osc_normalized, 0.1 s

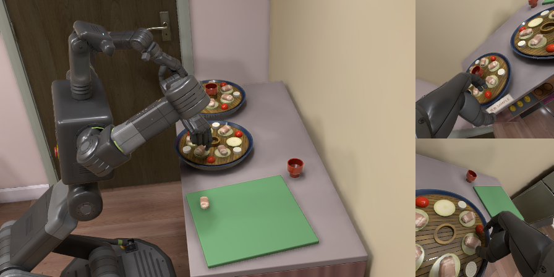R 397 -99 86, 0 0 -100, 46 -89 0, 24, tips 15 20 124, 15 74 125, 7 43 74, -10 40 66, -21 39 60. L 401 296 118, 0 0 -100, -97 26 0, 62, tips 15 -8 124, 24 -85 126, 6 -86 126, -10 -40 66, -22 -39 60. Base. Camera 54 -1394 1063, 22 78 -58, 95 -31 -5

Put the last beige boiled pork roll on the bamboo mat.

[-0.012, -0.044, 0.017, 0.000, -0.002, -0.117, 0.51, 0.000, 0.000, 0.000, 0.000, 0.000, 0.000, 0.000, 0.000, 0.000, 0.000, 0.000, 0.000, 0.000, 0.000, 0.000, 0.000, 0.000, 0.000, 0.000, 0.000, 0.000, -0.30, 0.000, 0.000, 0.000, 0.000, 0.000, 0.000, 0.000, 0.000, 0.000, 0.000, 0.000, 0.000, 0.000, 0.000, 0.000, 0.000, 0.000, 0.000]
